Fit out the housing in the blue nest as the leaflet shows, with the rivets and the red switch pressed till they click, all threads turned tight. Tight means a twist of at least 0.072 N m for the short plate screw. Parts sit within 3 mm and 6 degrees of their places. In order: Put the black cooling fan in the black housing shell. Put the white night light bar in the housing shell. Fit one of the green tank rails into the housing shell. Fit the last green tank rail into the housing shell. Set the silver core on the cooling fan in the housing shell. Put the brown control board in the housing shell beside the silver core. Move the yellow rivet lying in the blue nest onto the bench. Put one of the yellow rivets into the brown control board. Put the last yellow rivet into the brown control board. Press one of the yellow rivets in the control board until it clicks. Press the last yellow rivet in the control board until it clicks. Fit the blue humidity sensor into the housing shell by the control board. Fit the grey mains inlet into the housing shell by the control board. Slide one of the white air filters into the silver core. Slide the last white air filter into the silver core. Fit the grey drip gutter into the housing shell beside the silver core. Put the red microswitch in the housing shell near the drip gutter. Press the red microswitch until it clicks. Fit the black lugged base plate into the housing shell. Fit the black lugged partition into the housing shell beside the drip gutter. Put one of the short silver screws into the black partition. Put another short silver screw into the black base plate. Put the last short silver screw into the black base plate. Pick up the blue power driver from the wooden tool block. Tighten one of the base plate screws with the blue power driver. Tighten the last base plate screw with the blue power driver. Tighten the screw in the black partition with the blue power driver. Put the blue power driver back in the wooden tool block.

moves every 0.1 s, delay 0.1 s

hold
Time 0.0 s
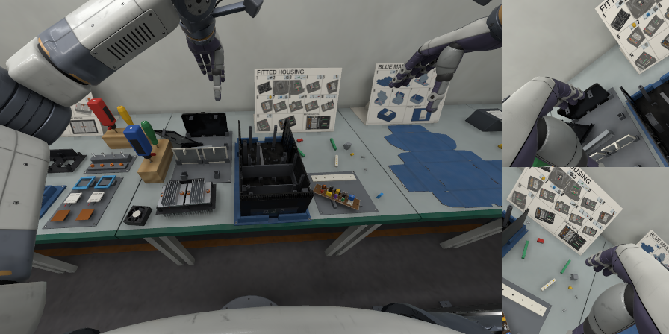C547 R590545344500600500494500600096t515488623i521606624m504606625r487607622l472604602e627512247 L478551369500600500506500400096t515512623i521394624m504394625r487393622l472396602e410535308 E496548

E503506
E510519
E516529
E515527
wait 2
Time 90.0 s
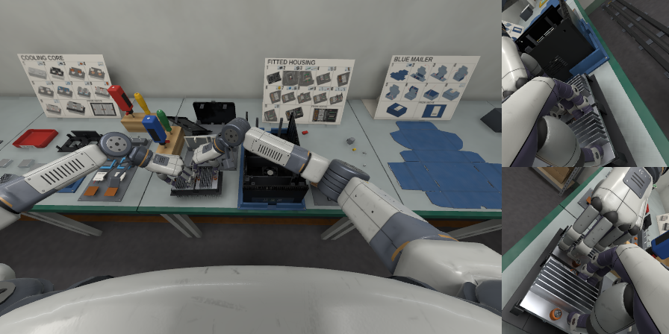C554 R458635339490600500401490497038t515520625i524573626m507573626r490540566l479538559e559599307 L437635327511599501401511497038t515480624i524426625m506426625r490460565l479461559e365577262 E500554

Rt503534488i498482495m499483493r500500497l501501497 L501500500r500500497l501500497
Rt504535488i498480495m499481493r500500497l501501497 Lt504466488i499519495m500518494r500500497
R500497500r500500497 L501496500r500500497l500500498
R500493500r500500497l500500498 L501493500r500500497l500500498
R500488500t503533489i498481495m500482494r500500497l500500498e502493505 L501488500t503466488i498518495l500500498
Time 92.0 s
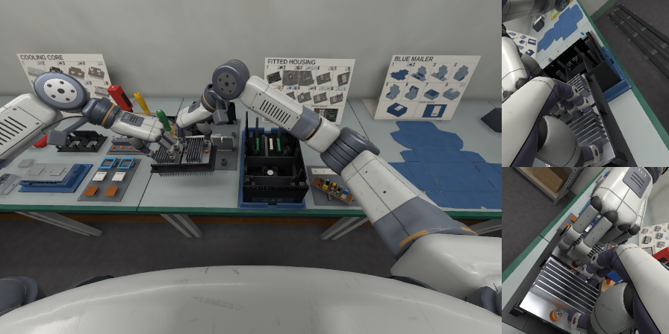C554 R458597339490599500401490497036t514521624i524571626m506571626r490543556l478542551e557581316 L437596327511599501401511497035t515478624i524428625m506428625r490457556l478458551e363566264 E500554

Rt502525493i498487497m500488496 L500498499
Ri499488497
hold
R501497498t502524494 L501497498
hold
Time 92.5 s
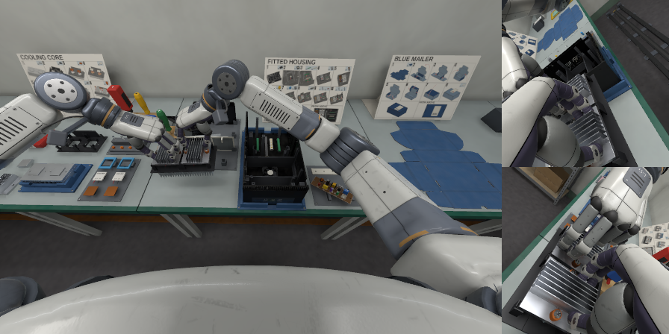C554 R458597339490599500401490497036t515521624i524571626m507571626r490543556l478542551e557581316 L437597327511599501401511497035t515478624i524428625m506428625r490457556l478458551e363566264 E500554

hold
Rt502523494m499489496
Rt502524494
Ri498488497m499488496
R508498500t502526493i498487497 L507498501
R520498502t502527493 L519498503e506503514
R534497506500501500500m500487495 L534498506500501500500e511507525
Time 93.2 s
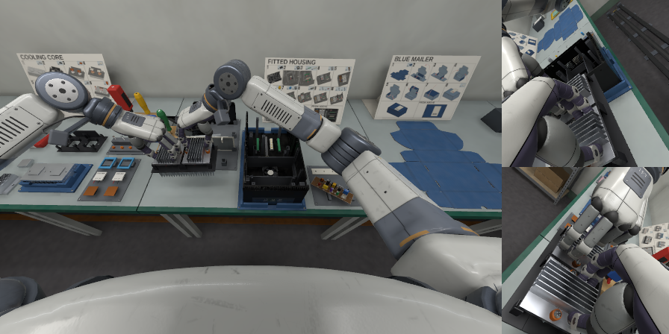C554 R460597339490600500401490497036t515521624i524571626m506571626r490543556l478542551e559581316 L439597327511599501401511497035t515478624i524428625m506428625r490457556l478458551e364567264 E500554

R544497508e536501495 L544497508
R549497508501501501500e540502493 L548497509501501500500
R549497508501501501500t502525493e540502491 L549497508501501500500
R549498507e538502489 L548497508
R549498508500501500500 L548497508501501499500
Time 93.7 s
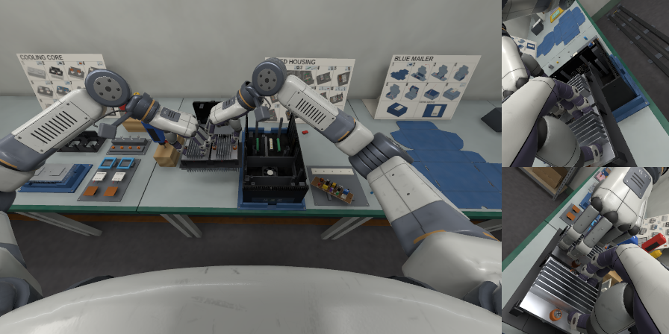C554 R479596343489599501401489499036t515521624i524571626m507571626r490543556l478542551e575582312 L458596331510599501401510499035t515478624i524428625m506428625r490457556l478458551e371571279 E500554

R550498508 L549498509501501499500t501473492
R549497508500501500500 L549498509
R549497508 L549497509501501500500
R549497508500501500500 L548497509
R549497508501501500500 L548497508501501499500
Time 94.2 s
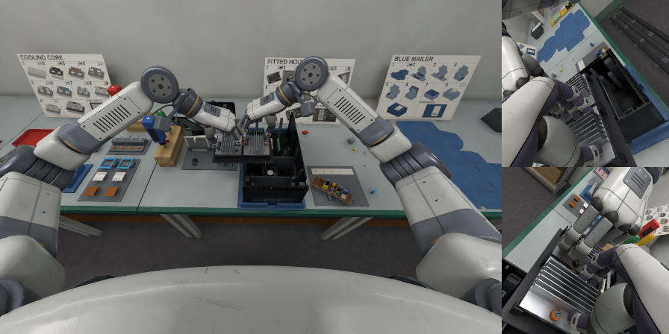C554 R506597348489599501401489501036t515520624i524571626m507571626r490543556l478542551e592583305 L484596336510599501401510501035t514478624i524428625m506428625r490457556l478458551e387575297 E500554

R548498507 L548498508501501499500
R545501507 L545500508
R539505506500501500500 L539505507501501500500e531499518
R527511504 L526511504
R514518501 L513518502
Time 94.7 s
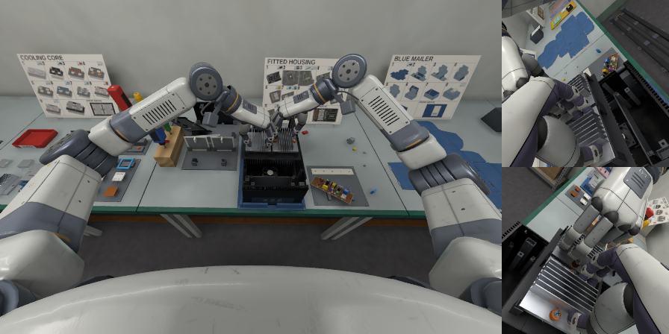C554 R526598351489599502401489502036t515520624i524571626m507571626r490543556l478542551e605583297 L504598340510599502401510502035t514478624i523428625m506428625r490457556l478458551e405576309 E500554

R504522500e505505493 L504523500
R500523499 L500523499
R500516499 L500516499
R500507499 L500507499
R500500499 L500500499
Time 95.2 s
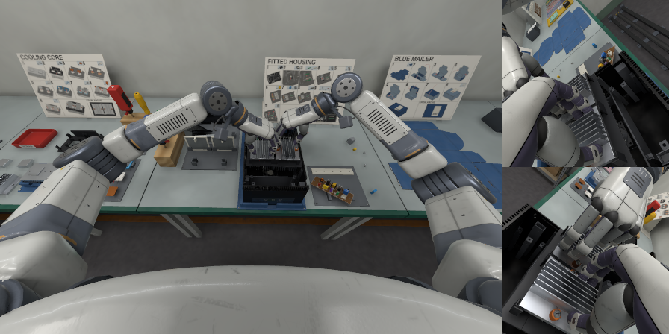C554 R530609352490599501401490502036t515520624i524571626m507571626r490543556l478542551e608586293 L508609341510599502401510502035t514478624i524428625m506428625r490457556l478458551e408581309 E500554

hold
hold
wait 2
R499497499
hold
hold
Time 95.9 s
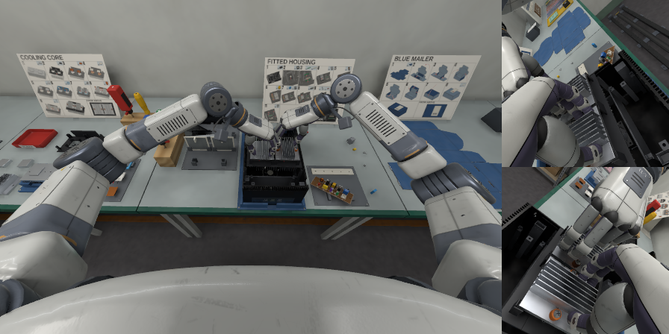C554 R530609352490599502401490502036t515520624i524571626m507571626r490543556l478542551e608586293 L508609341510599502401510502035t514479624i524428625m506428625r490457556l478458551e408581308 E500554

hold
R500502498 L500503498500500499500
R499507498501499500500 L500508497
R499509498 L500510497500499499500
R499507499 L500508498
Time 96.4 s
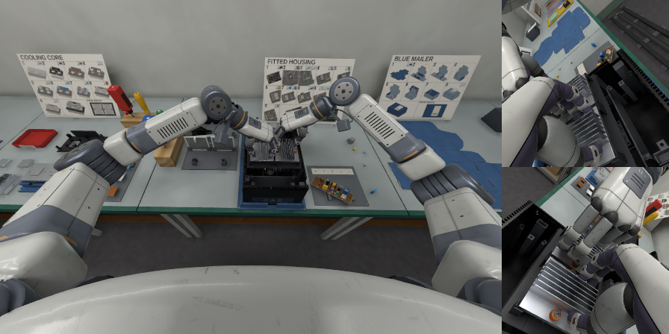C554 R530611352490599502401490502036t515520624i524571626m507571626r490543556l478542551e607587293 L508611341511599502401511502035t514479624i523428625m506428625r490457556l478458551e408582308 E500554

R500506499 L500506499
R500505499 L500505499
R500504499 L500504499
R500503499 L500504499
R500501499
